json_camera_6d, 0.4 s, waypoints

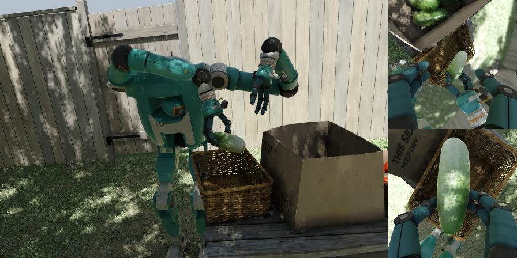R 101 36 985, 31 95 5, -74 28 -61, 51, tips 0 -34 145, 12 36 146, -12 33 146. L 226 -84 972, -28 95 -15, -45 -27 -85, 88, tips 0 53 145, 12 -52 146, -12 -52 146. Camera 1207, -10 -95 -29
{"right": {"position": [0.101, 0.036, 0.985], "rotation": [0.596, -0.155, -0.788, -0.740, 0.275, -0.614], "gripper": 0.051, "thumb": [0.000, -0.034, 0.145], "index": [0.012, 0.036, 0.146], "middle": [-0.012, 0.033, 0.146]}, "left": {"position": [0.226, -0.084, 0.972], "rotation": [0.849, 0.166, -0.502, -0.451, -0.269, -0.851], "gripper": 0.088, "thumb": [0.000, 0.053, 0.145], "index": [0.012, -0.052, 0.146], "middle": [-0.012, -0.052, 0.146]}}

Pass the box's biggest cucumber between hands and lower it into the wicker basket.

{"right": {"position": [0.114, 0.115, 1.001], "rotation": [0.503, -0.139, -0.853, -0.843, 0.139, -0.519], "gripper": 0.037, "thumb": [0.000, -0.003, 0.134], "index": [0.012, 0.007, 0.139], "middle": [-0.012, 0.006, 0.139]}, "left": {"position": [0.241, -0.086, 0.978], "rotation": [0.849, 0.164, -0.502, -0.453, -0.262, -0.852], "gripper": 0.088, "thumb": [0.000, 0.053, 0.145], "index": [0.012, -0.052, 0.146], "middle": [-0.012, -0.052, 0.146]}}
